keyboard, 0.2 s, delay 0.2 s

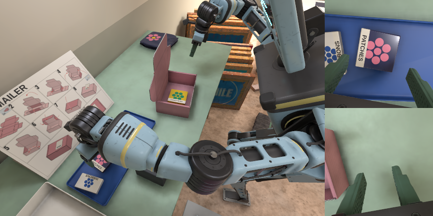R 155 500 840, -20 98 5, 26 0 97, 40. L -224 563 284, -14 99 9, 56 0 83, 88. Base. Camera 641, -1 75 66, 100 2 0

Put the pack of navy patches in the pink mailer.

L> a6 f18 w2
